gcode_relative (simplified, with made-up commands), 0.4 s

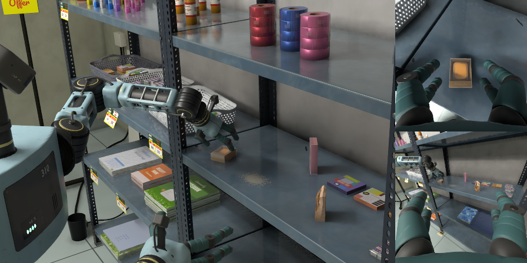R 483 -84 178, 19 98 -8, 98 -19 -4, 112, tips 19 -66 131, 19 66 131, -19 66 131, -19 -66 131. L 370 620 63, 24 62 -75, 94 -35 2, 72, tips 19 45 131, 19 -44 131, -19 -44 131, -19 44 131. Camera 747 -896 707, -26 89 -36, 96 26 -7

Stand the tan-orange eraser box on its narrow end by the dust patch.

T2 G91 G1 X1.4 Y3.2 Z-7.1 A0.0 B0.0 C0.0 S72.1
T2 M100 (index) 0.0 1.3 0.0
T2 M100 (middle) 0.0 1.0 0.0
